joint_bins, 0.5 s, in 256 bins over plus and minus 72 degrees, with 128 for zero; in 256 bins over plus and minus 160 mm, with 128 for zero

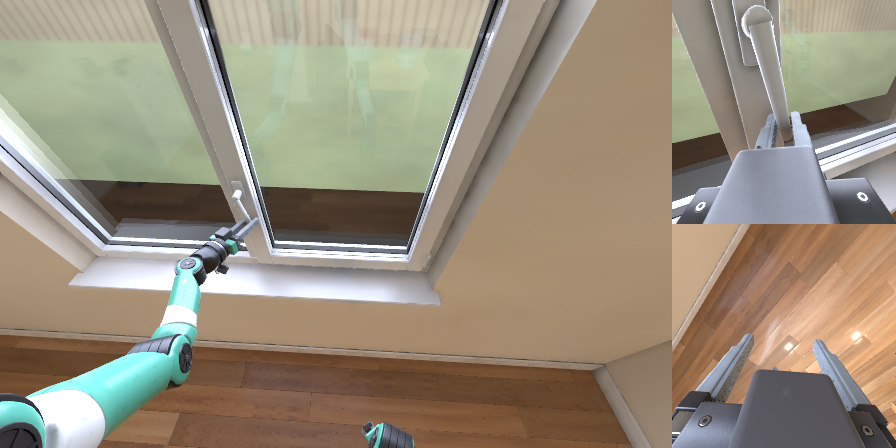R joints -34 43 12 0 -55 34, 337 23 983, 0 0 -100, 0 -100 0, 80. L joints 71 23 60 -98 36 97, 326 690 1216, 81 55 -18, 57 -82 7, 18. Torso joints 592. Base. Camera 244 66 1828, 37 56 -74, 84 -54 0

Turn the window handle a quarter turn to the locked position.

128 127 129 128 127 128 255 129 128 132 116 128 130 0 128 128 128 128
